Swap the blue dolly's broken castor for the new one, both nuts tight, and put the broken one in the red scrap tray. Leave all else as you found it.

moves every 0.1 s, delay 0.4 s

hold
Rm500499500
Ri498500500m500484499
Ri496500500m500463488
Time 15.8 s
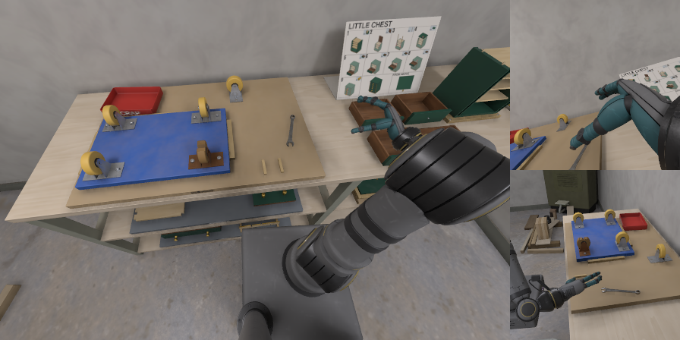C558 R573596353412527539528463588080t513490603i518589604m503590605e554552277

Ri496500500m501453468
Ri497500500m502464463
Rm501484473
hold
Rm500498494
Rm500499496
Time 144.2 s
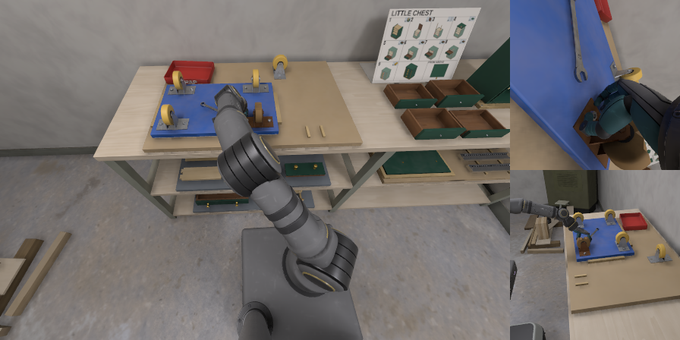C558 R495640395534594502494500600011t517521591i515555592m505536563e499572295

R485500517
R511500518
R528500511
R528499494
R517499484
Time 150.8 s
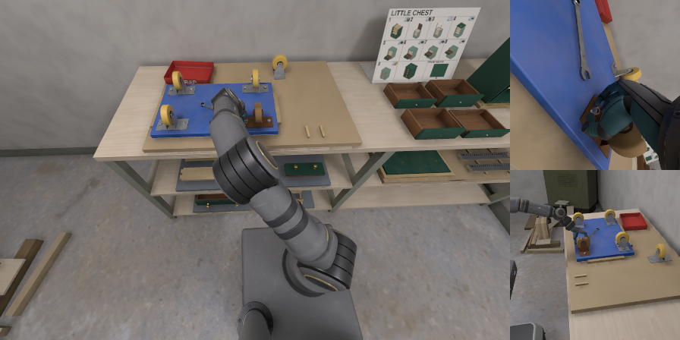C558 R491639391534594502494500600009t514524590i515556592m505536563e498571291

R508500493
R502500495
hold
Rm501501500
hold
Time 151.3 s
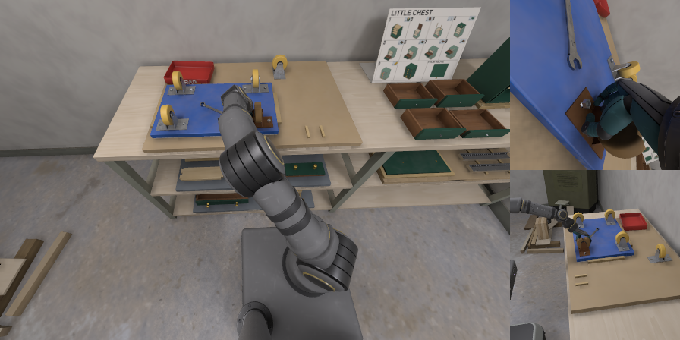C558 R498639394534594502494500600009t515523590i515555592m505536563e500570293

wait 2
R500499500500503503500
R498499500500507507500
R495499500501512511500
R493499499501515514500
R492500499501518514500
R494500499501520513500
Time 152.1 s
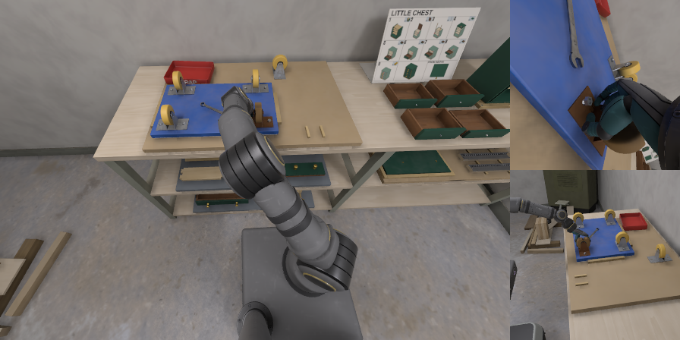C558 R498639393534594502495500600009t514524590i515555592m506537563e500570293

R496501500501518509500
R498501500501515507500
R499501500501509504500
R500500500
hold
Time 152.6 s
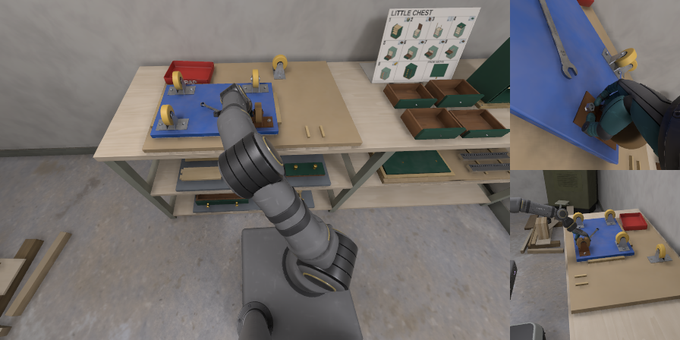C558 R494640392516599498518500598009t514524590i515555592m506537563e500571293

hold
hold
Rt500502500i500497500
Rt500504500i500495500
Rt500504500
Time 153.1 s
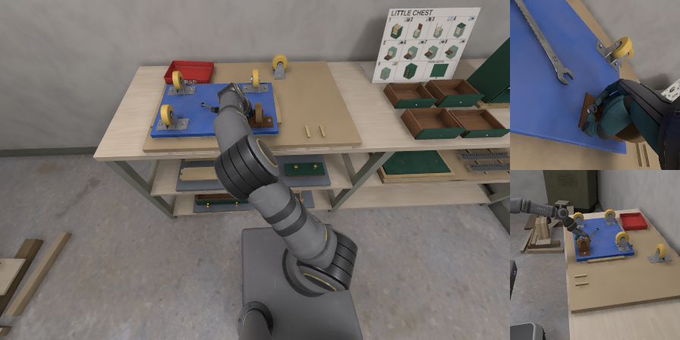C558 R493640392510600497531500595009t514524590i515555592m506537563e498572293

Rt500503500i500495500
Rt500501500i500499500
Rt500499499i500498499m500500499
Rt501502498i501496497m500500497
Rt501503498i501495497
Rt501505498i501494497m500500497
Rm500500497
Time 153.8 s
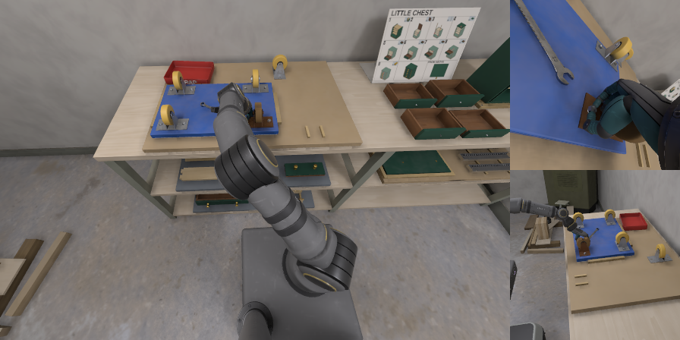C558 R493640392510599497531500595004t514527591i515550592m506537563e498572293

Rt500504499i501495499
Rm500500497
Ri501495498
Rm500500498
Rm500500498
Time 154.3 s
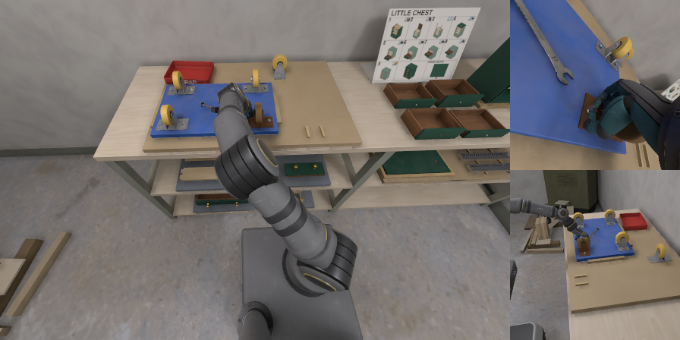C558 R493640392510599497531500595003t515528589i515549591m506537558e498572293

hold
Rm500500498
hold
R501500500500501500500
R501499499500507500500
R500499499500513500500
